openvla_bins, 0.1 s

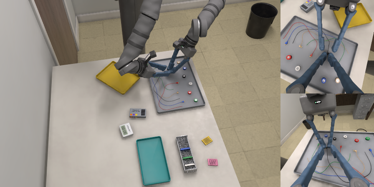R 124 -113 1344, 75 4 66, 45 70 -55, 24. L 157 -120 1366, -44 71 56, -44 -71 55, 5. Camera 1061, -3 -61 -80

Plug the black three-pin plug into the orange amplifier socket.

128 128 128 128 128 128 0 128 128 128 128 128 128 8
